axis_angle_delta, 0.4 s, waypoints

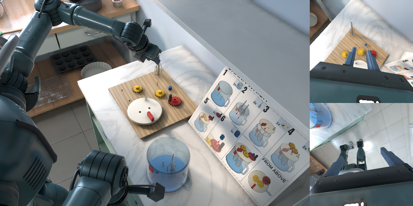R 292 -197 1142, 0 0 -100, 0 -100 0, 110. L 523 405 1069, 42 35 -84, 64 -76 1, 32. Base. Camera 315 -424 1746, 17 65 -74, 97 -25 0

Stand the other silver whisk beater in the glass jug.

right position: 0.0 0.0 0.0
left position: 1.7 8.5 -2.7; rotation: 0.73 -0.66 0.17 1.8
base: 0.0 0.0 0.0
